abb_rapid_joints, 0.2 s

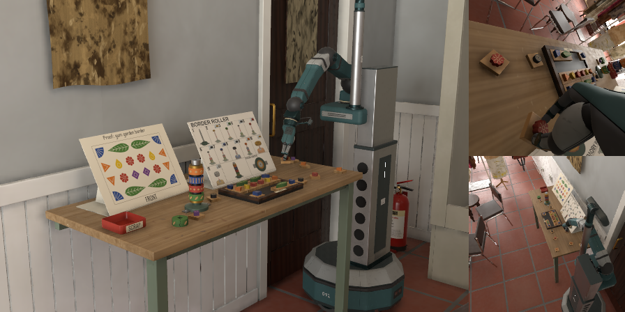R joints -95 57 73 23 -25, 3 668 81, 26 -12 -96, -41 89 -22, 10, tips 15 29 125, 15 66 126, 6 43 69. Torso joints 736. Base. Camera -1505 2755 674, 64 -73 -23, -75 -66 0
MoveAbsJ [-94.9,57.3,73.3,23.1,-24.7], vmax, fine, tool0;
g_MoveTo 10.0;
Set_thumb [14.7,29.5,124.7];
Set_index [14.8,65.6,125.7];
Set_middle [6.4,43.4,68.5];
Set_torso [735.6];
Set_base [0.0,0.0,0.0];

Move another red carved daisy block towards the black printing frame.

MoveAbsJ [-96.1,61.6,67.6,15.6,-20.0], vmax, fine, tool0;
g_MoveTo 0.0;
Set_thumb [15.1,34.8,123.6];
Set_index [15.2,61.1,124.9];
Set_middle [6.3,43.4,68.8];
Set_base [0.2,0.0,0.0];
